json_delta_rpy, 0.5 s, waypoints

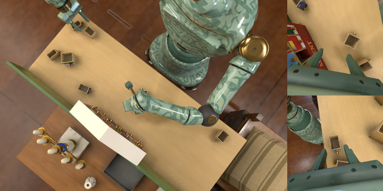R 379 -460 80, 0 57 -82, 100 0 0, 52. L 540 -2 147, 9 -15 -98, -79 59 -17, 70. Base. Camera 569 84 1335, -8 -6 -100, -62 79 0

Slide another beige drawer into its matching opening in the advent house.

{"right": {"position": {"x": 0.0, "y": -0.1, "z": -0.3}}, "left": {"position": {"x": -16.6, "y": -2.9, "z": -6.6}, "rotation": {"roll": 8.4, "pitch": 6.4, "yaw": -33.8}}, "base": {"forward": -0.1, "left": 0.0, "turn_left": 0.0}}
